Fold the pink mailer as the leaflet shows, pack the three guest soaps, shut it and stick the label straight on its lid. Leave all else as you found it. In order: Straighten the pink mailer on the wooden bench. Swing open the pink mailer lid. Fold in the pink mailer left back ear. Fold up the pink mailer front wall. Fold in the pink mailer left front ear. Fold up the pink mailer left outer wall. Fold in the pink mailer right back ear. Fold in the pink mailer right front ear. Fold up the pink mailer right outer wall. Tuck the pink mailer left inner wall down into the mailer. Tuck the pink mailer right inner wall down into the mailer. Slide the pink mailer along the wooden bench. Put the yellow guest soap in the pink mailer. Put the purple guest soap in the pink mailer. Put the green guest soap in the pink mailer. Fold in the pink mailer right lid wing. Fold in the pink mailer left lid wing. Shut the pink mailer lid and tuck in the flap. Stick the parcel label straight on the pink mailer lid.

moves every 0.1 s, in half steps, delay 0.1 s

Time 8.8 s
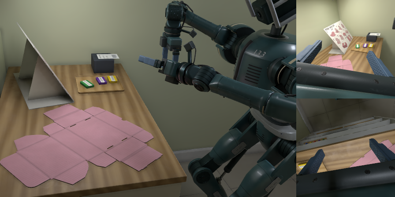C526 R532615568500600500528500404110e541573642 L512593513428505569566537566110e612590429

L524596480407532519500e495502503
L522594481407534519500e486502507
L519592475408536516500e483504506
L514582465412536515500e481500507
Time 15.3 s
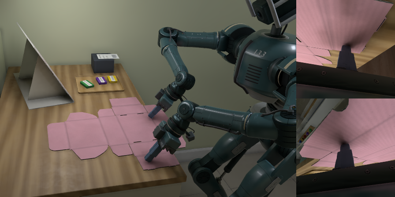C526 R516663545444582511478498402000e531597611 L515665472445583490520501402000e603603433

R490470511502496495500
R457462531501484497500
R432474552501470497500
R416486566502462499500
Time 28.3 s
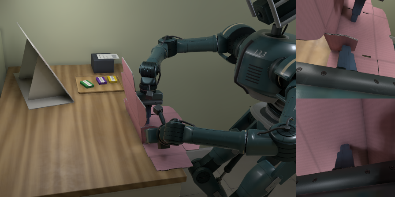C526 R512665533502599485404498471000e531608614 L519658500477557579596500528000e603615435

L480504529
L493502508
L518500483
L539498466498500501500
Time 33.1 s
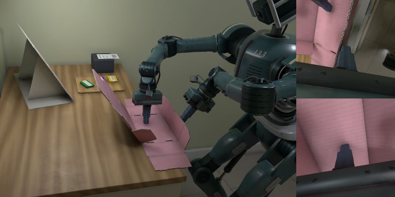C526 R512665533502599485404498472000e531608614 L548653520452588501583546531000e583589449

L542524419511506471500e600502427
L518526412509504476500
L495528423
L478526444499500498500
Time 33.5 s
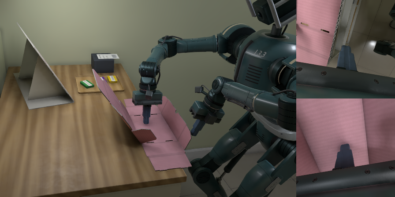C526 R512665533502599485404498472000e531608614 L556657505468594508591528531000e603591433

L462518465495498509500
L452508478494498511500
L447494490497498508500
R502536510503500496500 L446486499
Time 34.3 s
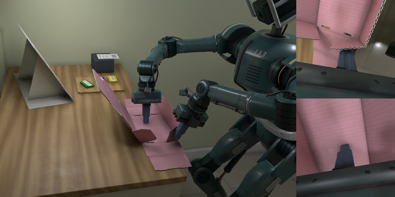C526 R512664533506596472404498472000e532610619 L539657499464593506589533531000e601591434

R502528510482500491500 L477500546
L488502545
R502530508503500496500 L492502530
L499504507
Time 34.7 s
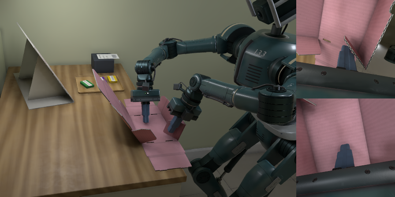C526 R512664533510591459404498473000e534614626 L535657508463593506589533531000e592590440

L506504475
L516504449500502500500
L530506437496508502500
L546506437493518503500
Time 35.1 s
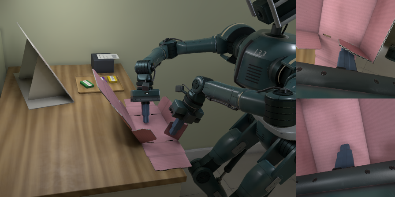C526 R512664533510591459404498473000e534614626 L537657502463593507589534530000e596591438

L563506435485536509500e596498455
L575510434480550514500
L571528440480550518500
L557550447482542522500
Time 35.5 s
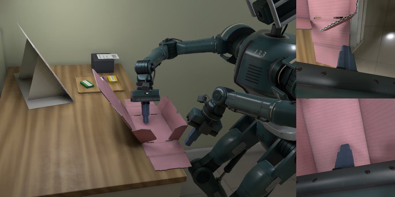C526 R512664533510591459404498473000e534615626 L551659488457590508590543501000e616591428

L530574464490524525500
L503586479498508525500
L471568485504502518500
L449532482
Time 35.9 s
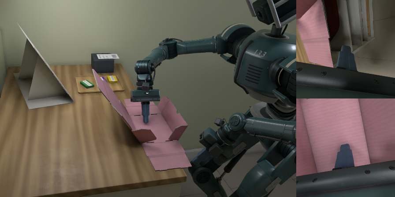C526 R512664533510591459404498473000e534615626 L556674482443582511580558485000e634600424

L449484482
L467450487500502500500e497474499
Re502508499 L483426497500506500500e514466498
L490418507500510500500e517468499
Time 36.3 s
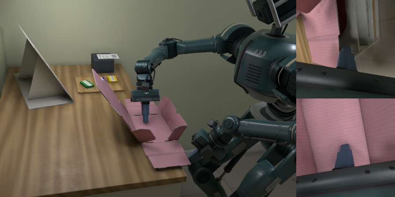C526 R512664533510591459404498473000e534614626 L548669479442580512579560485000e631599424

L491418518500512500500e509472500
L488418530500514500500
L481426544498514501500
L474432554498516501500
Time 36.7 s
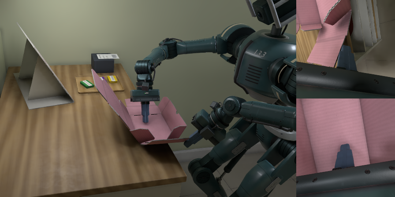C526 R512664533510591459404498473000e534615626 L547652483443580518577560478000e633593424

L467444562500516500500
L461456569500516500500
L458472575500514500500e417470526
L457486578502512499500e417472530
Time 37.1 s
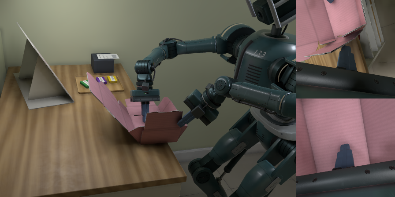C526 R512664533510591459404498473000e534614626 L540641497445581523574559469000e621587427

L461496571503510501500
L466504560501506502500
L478506537
hold
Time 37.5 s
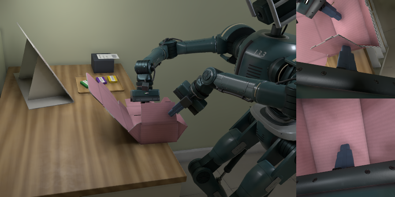C526 R512664533510591459404498473000e534614626 L534640509447580527572560465000e605583434

hold
hold
hold
L514502474500498500500
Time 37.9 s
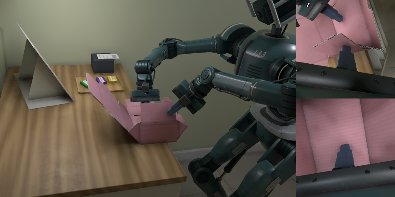C526 R512664533510591459404498473000e534614626 L533640511446580527572560465000e603583435

L528500447501492497500
L541502437507484490500
L542500447512474483500
L537498471519464475500e538496487
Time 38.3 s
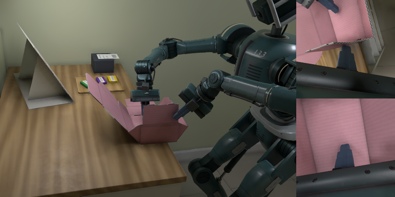C526 R512664533510591459404498473000e534614626 L539640501447581525577558473000e612584430

L534496493526454470500e514488498
L531496505530450466500
R506524508 L526496508530452464500
R503500512 L515498513527456463500
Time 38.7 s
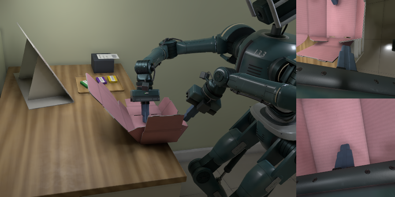C526 R512664533510591459404498473000e534614626 L547639500457587525590542510000e618583428

R501474522 L499498521525464464500
R489456547496500497500 L472496531518480472500
R477452573488500497500 L447496538510498478500
R465472600481500493500 L433504545505506482500
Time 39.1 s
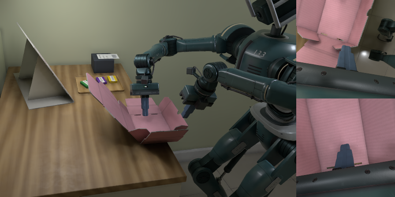C526 R510658540511590459404499473000e534612630 L544638504472591530593517534000e611582431

R459486612479500492500 L425516548504508485500e410498553
R451494613477500493500 L417532554504508485500e404508565
R444498601476500496500 L412546557505506487500
R417506559479502499500 L424556549504504489500
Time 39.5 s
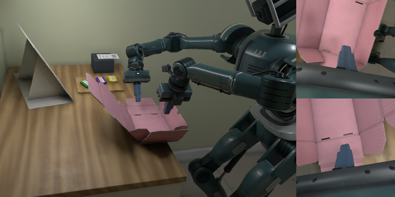C526 R501655563515582445404499473000e542613649 L528642515486593535596504529000e592582442

R398514508482504500500 L444564535502504495500
R398516462479504499500 L468570517501502497500
R415516440476502496500 L487574506
R457512427469496490500 L498568501
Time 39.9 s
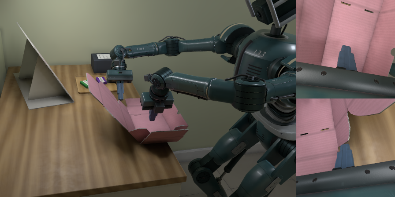C526 R482658564515572432403497476000e540616643 L518656522491593536596499527000e579590453

R495506427467494487500 L500560500
R508504452478496490500 L500550500
L500540500
R500500496 L501532497
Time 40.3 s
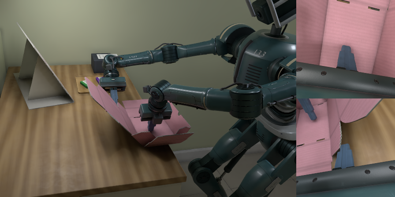C526 R480659553522557421404499473000e536621627 L518665522490593537596500527000e578596454

hold
hold
R497504499
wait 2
R495504498
R493506499
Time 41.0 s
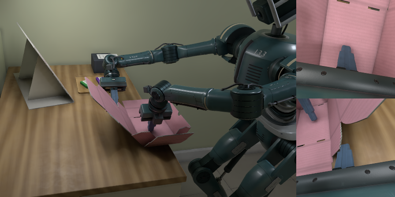C526 R480659552521557421404499473000e536621627 L518665522490592537596500527000e578596454

hold
hold
hold
R520502491499496498500
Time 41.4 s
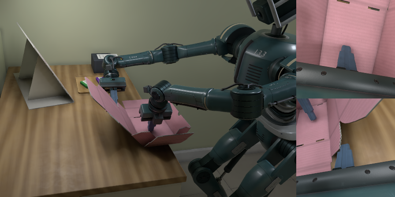C526 R479659552521557421404499473000e536621626 L518665522490592537596500527000e578596454

R542502487499492498500
R553504495
R554504506502496499500
R556506507
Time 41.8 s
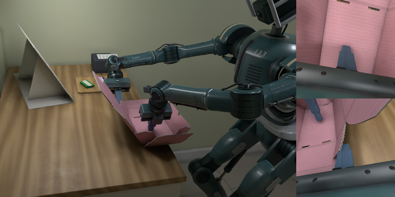C526 R486658551524557421405499470000e538623632 L518665522490592537596500527000e578596454

R554502503
R550498494
R545496479
R537498465e501496506
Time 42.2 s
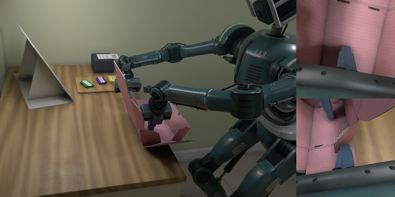C526 R497658552524558422405499470000e542625642 L518665522490592537596500527000e578596454

R528500456
R515502451
R504504452
R498504468
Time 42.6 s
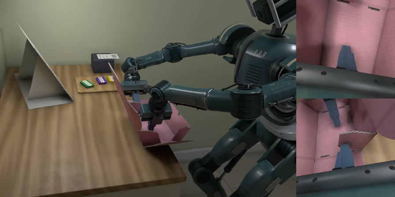C526 R504657544525558422405499469000e542625641 L518665522490592537596500527000e578596454

R498502492
R504500527
R512498554500500500500
R514498573509502505500
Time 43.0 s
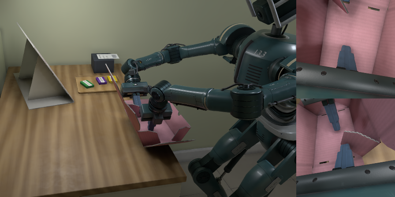C526 R505657542525558422405499469000e542625641 L518665522490592537596500527000e578596454

R515498579520504510500
R516500585538506520500
R519502588553510528500
R535502585559510532500
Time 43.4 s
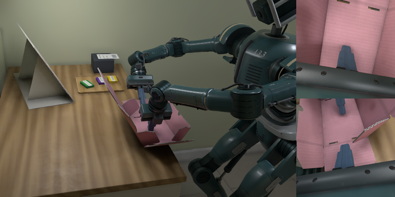C526 R508656558517570431404496472000e547619654 L518665522490592537596500527000e578596454

R555504576559508532500
R584508558555506527500
R601510532546504523500
R584514485527504520500
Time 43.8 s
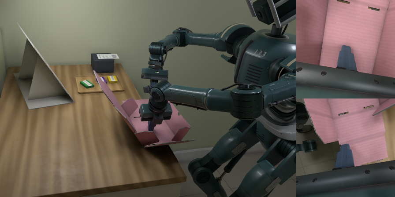C526 R520657574495593465405485474000e551609663 L518665522490592537596500527000e578596454

R549516444509504520500
R503520441499504521500
R470518459494504520500
R452506474495502513500e488500484
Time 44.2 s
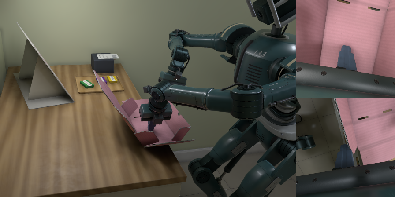C526 R532659568480595476407474474000e546611656 L518665522490592537596500527000e578596454

R447502472
R451502461
R460502452 L502534499
R475494447
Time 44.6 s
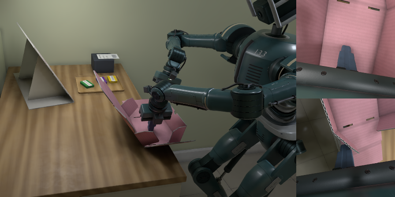C526 R524657563471592474409465477000e543611652 L518665522489592537596500527000e578596454

R488490446
R501496445
R510502451
R508504470
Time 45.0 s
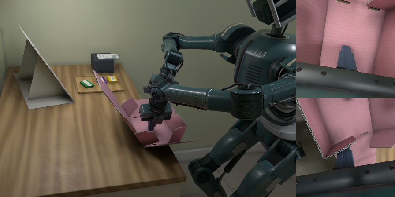C526 R520656551472593474409466476000e537611640 L518665522490592537596500527000e578596454

R501502493
R490502522
R484504547
R491508566501494502500
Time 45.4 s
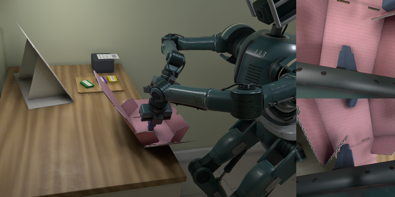C526 R521656549472592474409466476000e537612639 L518665522489592537596500527000e578596454

R502508574503484507500
R516506585507466514500
R524506595510452522500
R527506591510448522500
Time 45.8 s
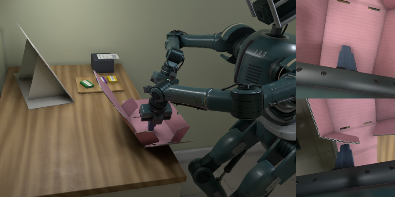C526 R522657564470591473415461465000e545610655 L518665522490592537596500527000e578596454

R525504577511454519500
R514504544507472510500
R502504514504490503500
hold
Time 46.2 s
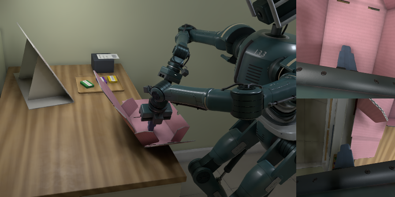C526 R527657580466589469435454439000e559606672 L518665522489592537596500527000e578596454

hold
R493534503494500505500
R487564506488500512500
R483584506483500517500
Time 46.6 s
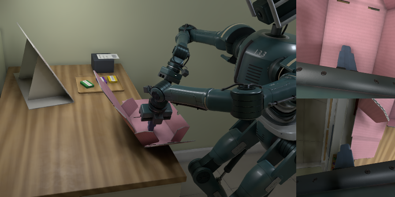C526 R526659580465588467437452439000e560606672 L518665522489592537596500527000e578596454

R475580503483500517500
R458556495489498510500
R443522487e479506483
R452476487498498501500
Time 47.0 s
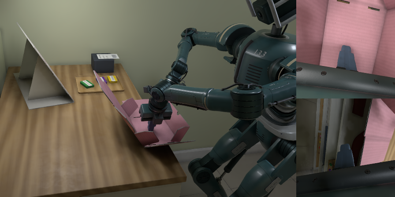C526 R521674581457580459443440444000e565611674 L518665522489592537596500527000e578596454

R474442497500496500500
R491422495500494500500
R497418488500490500500
R502418477500488500500
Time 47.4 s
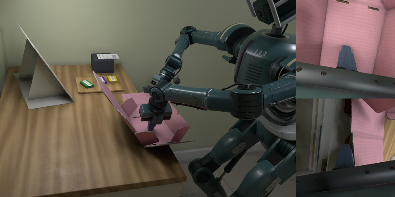C526 R515665579458580457445440443000e562608674 L517665522489592537596500527000e578596454

R506422466502486499500
R508430452502484499500
R508438441500484500500
R507450430500484500500e448486456
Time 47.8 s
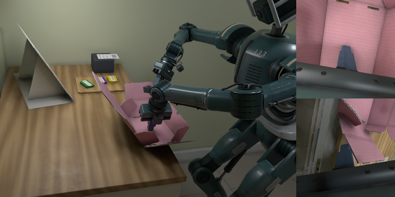C526 R517649573462580453451440437000e559604671 L517665522489592537596501527000e578596454

R506460424500484500500 Le495504504
R506474418500486500500
R508486417500488500500
R507500421499492498500
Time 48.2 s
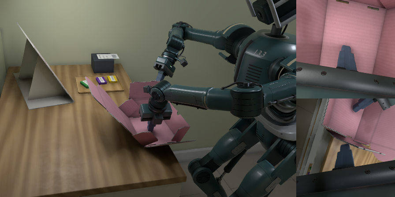C526 R519639557467580449458440432000e547601660 L517665522489592537596500527000e578595454

R504506432
R500508458500498500500
hold
hold
